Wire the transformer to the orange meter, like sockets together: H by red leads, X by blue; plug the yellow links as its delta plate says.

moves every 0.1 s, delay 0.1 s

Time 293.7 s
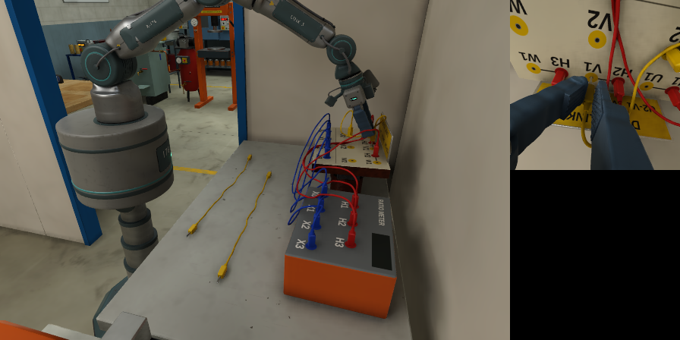C528 R582587468542590489534496594011e470489492

R504505500
R502504500
R499504501
R498504501
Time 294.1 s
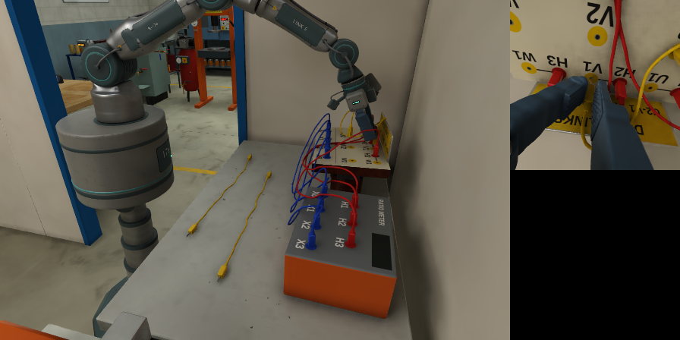C528 R584590468541590488534496594011e472492492

R498505501
R498505501
hold
hold
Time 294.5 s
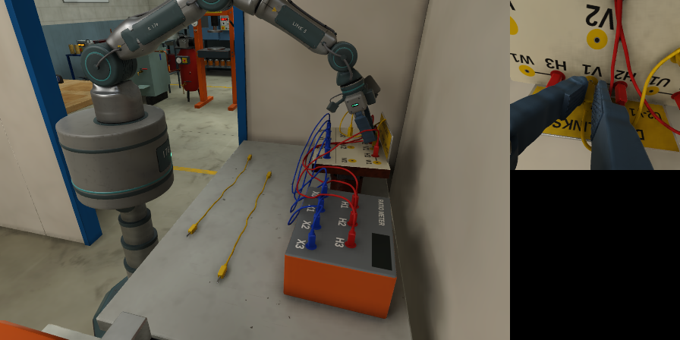C528 R584592468542590488534496594011e472492492

hold
R498505501
R498510501
R498513501
R498516501
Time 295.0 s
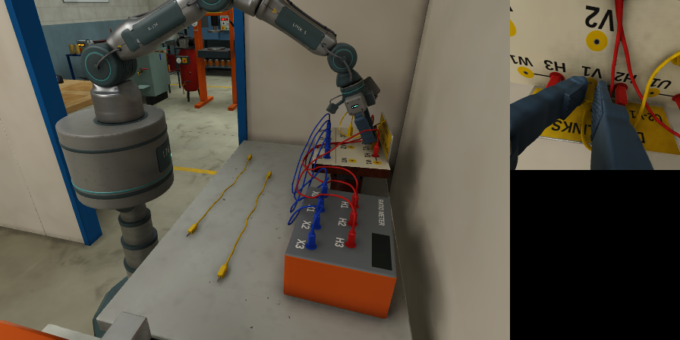C528 R584592468542590488534496594011e472493492

R498516501
R498514501
hold
R498513501
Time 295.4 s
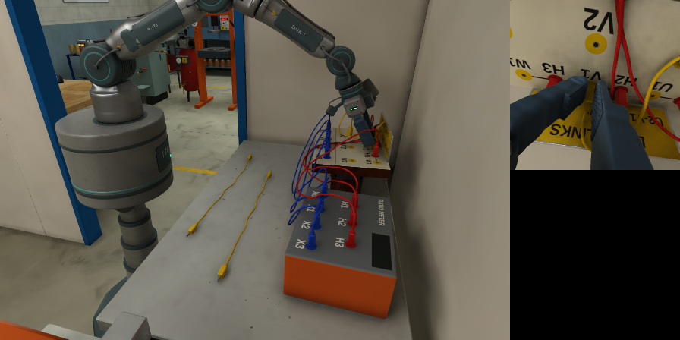C528 R584594468543589488534496594011e473494492

R498508501
R498502501
R498499501
R499498501
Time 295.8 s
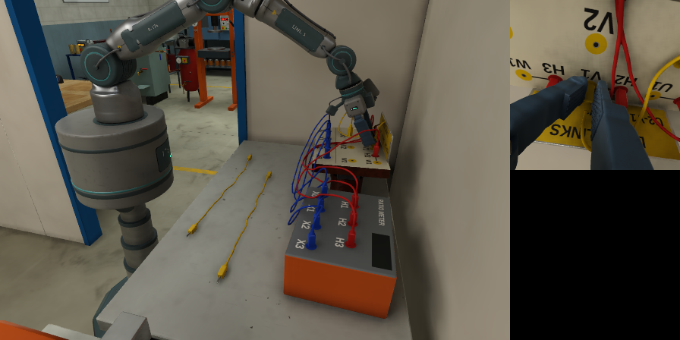C528 R584594468542590488534496594011e472494492

R499497501
hold
hold
R499497501500500500510
R499497501500500500509
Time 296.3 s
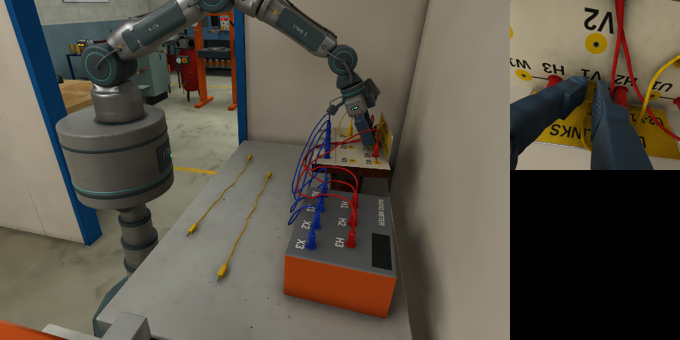C528 R584594468541590488534496594011e472493492

hold
R498498501
hold
R499499501
R498494502
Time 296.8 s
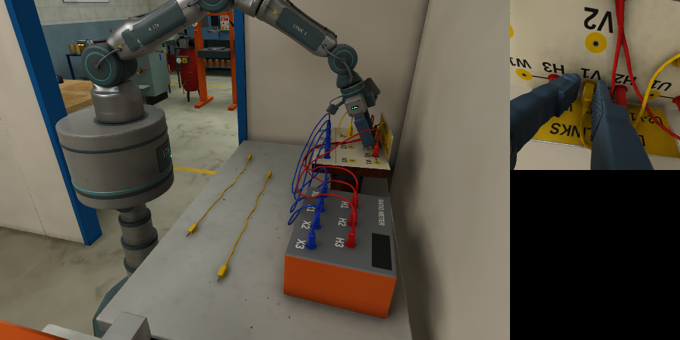C528 R584593468541590488534496594020e472493492

R495486502
R490473501498498502500
R484461500495496506500
R474456497492494510500
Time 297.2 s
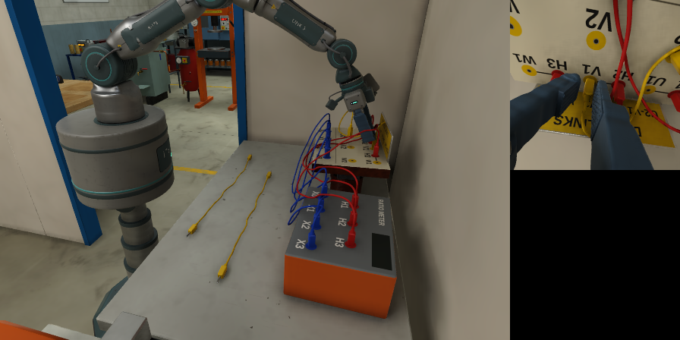C528 R583590468541590488534496594020e470490493

R463455493489492513500
R453462486488490516500
R445472481487489519500
R441486476486488521500
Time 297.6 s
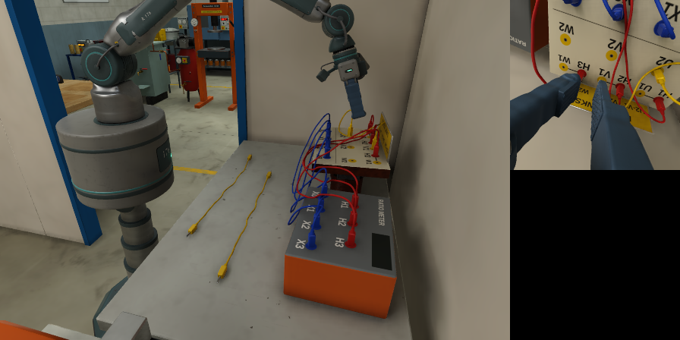C528 R568571465527594479522515596020e463478495

R439497473486487522500
R440506471487486523500
R441512470487485524500
R444516470487485525500
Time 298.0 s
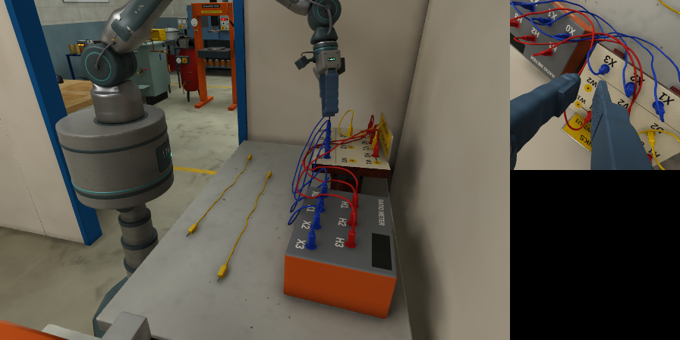C528 R545569455505593465497536593020e456470495

R446518469488485525500
R448519467488485525500
R450520465489484526500
R453522463490484526500
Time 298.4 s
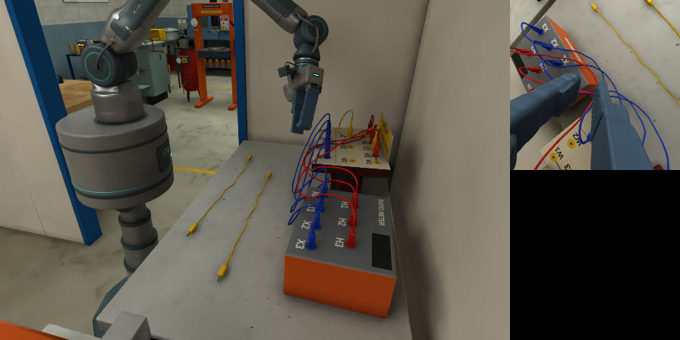C528 R523576442484584448464544582020e455470494

R456523461490484526500
R460524458491484525500
R463525456492484525500
R466526453492484524500
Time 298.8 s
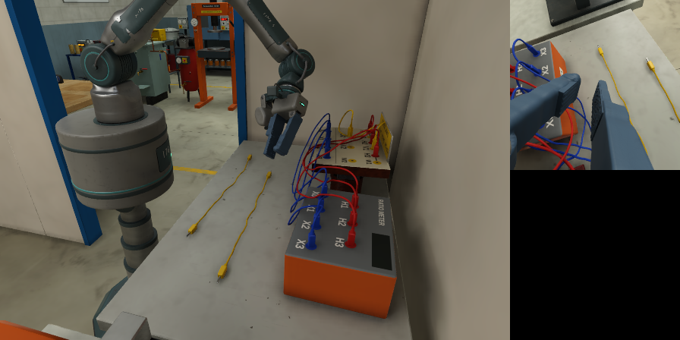C528 R505586426470568433432534565020e459476488

R469527452493484523500
R471528451494484522500
R472529451494484521500
R473532452495485519500
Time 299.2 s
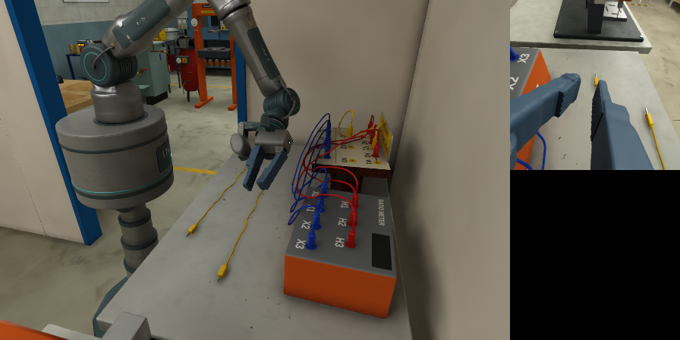C528 R493597406467550420412513546020e464486478

R473536453496486518500
R476537459496487515500
R480536468497489512500
R486532479498493508500
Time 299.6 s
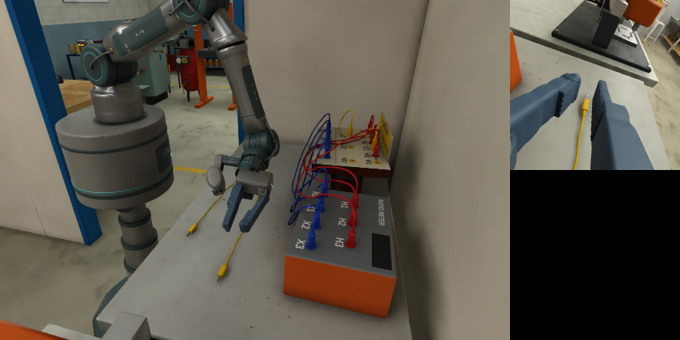C528 R483609389471539413405494529020e466501464

R491526489499496504500
R495518495
R497511499
R498506500
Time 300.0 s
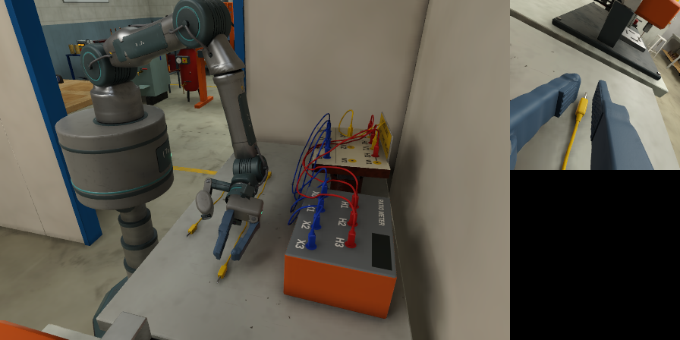C528 R478622380475534409403485521020e466511458

hold
hold
hold
hold
hold
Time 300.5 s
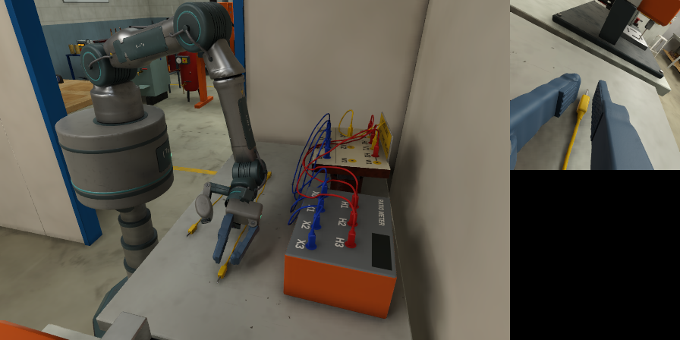C528 R478624380475534409403485521020e467513457

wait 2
R498503500
R497508499
R497511500501500500500
R498511501
R498507501
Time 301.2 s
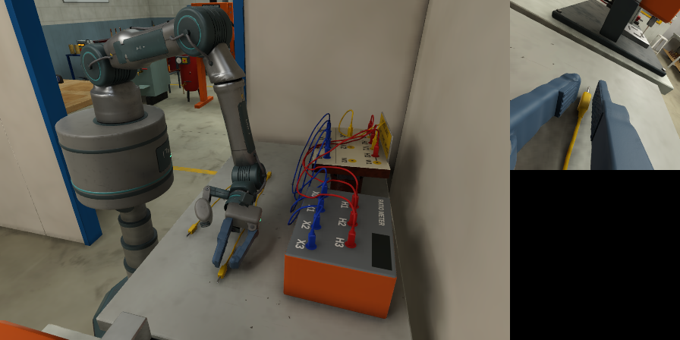C528 R478627380475534409403485521020e467516456

R498504501
R499501501
hold
hold
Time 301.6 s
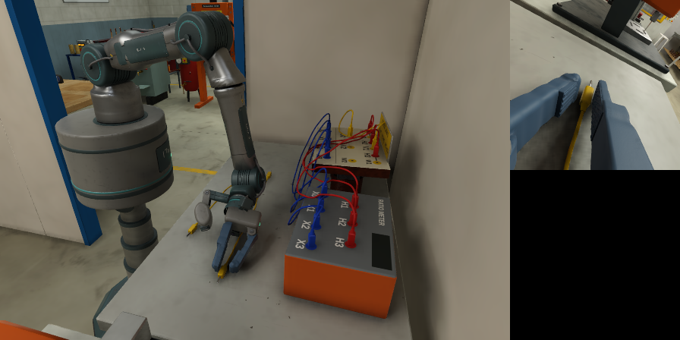C528 R477630380475535410403485521020e467518456

R499500501
R499501501
hold
hold
R499501501500500500480
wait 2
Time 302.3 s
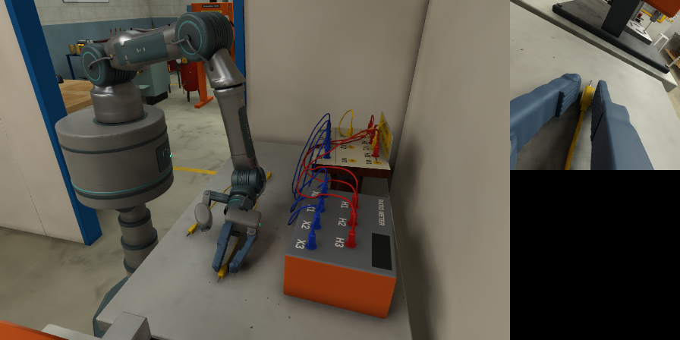C528 R477630380475535409403486521020e467518456

hold
hold
hold
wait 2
R499490502
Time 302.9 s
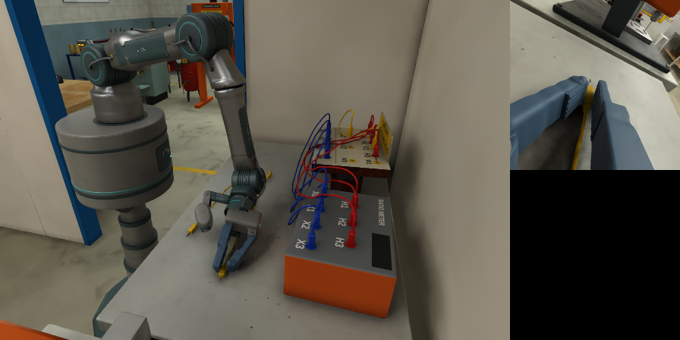C528 R478630380475534409403486521011e467518456

R500479502
R504464504
R506454507500501500500
R510445514500502500500
